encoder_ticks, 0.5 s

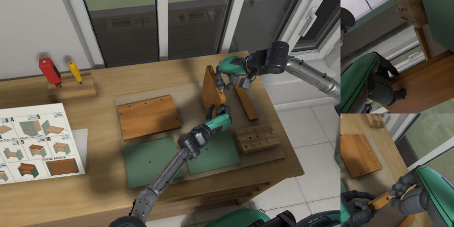R joints 85 21 -58 89 58 -87 32, 568 -3 251, -1 0 -100, 91 42 -1, 0, tips 15 37 124, 24 52 125, 6 52 125, -10 40 65, -21 40 58. L joints 91 51 -108 106 41 13 -44, 549 4 144, 86 -46 -21, 47 88 -1, 14, tips 15 -27 124, 16 -67 126, 6 -43 75, -10 -40 66, -22 -39 60. Torso joints 276. Base. Camera 206 350 880, 46 -20 -87, -39 -92 1
3013,2292,1387,3058,2703,1059,2416,0,15,37,124,24,52,125,6,52,125,-10,40,65,-21,40,58,3085,2623,822,3255,2515,2190,1547,14,15,-27,124,16,-67,126,6,-43,75,-10,-40,66,-22,-39,60,276,0,0,2048

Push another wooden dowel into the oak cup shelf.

3009,2295,1386,3064,2701,1061,2419,0,15,38,124,24,51,125,6,52,125,-10,40,65,-21,40,59,3086,2623,822,3255,2515,2191,1547,13,15,-27,124,15,-67,126,6,-44,74,-10,-40,67,-21,-39,60,276,0,0,2048
